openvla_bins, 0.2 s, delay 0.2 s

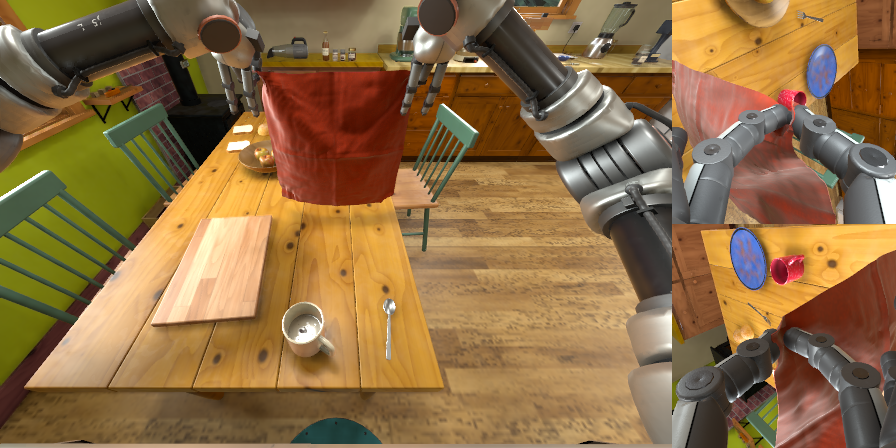R 174 -330 499, 0 0 100, 1 100 0, 0, tips 0 -7 145, 23 77 145, 0 7 148, -23 77 146. L -178 -330 498, 0 -5 100, 31 -95 -5, 0, tips 0 10 145, 23 -87 141, 0 -4 148, -23 -77 145. Base. Head 0 45. Camera 1315, 0 -71 -71

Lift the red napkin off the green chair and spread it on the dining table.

128 128 128 128 128 128 0 128 128 128 128 128 128 128 128 128 128 128 128 128 128 128 128 128 128 0 128 128 128 128 128 128 128 128 128 128 128 128 128 128 128 128 128
